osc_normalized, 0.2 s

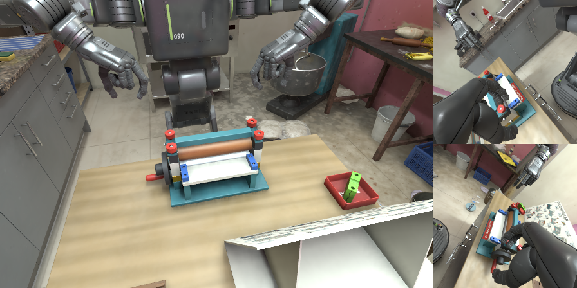R 388 -210 1144, 1 1 -100, 19 98 1, 49, tips 15 15 124, 24 79 125, 6 79 125, -10 40 66, -22 39 59. L 414 163 1136, 0 0 -100, 13 99 0, 49, tips 15 -15 124, 24 -79 125, 6 -79 125, -10 -40 66, -21 -39 60. Base. Camera 966 -112 1429, -75 17 -64, 23 97 -1

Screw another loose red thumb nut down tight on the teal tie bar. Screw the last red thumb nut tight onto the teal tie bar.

[-0.064, -0.078, 0.016, -0.001, 0.005, -0.099, -0.03, 0.000, 0.000, 0.000, 0.000, 0.000, 0.000, 0.000, 0.000, 0.000, 0.000, 0.000, 0.000, 0.000, 0.000, 0.000, -0.121, 0.151, 0.041, 0.007, -0.007, 0.342, -0.02, 0.000, 0.000, 0.000, 0.000, 0.000, 0.000, 0.000, 0.000, 0.000, 0.000, 0.000, 0.000, 0.000, 0.000, 0.000, 0.000, 0.000, 0.000]
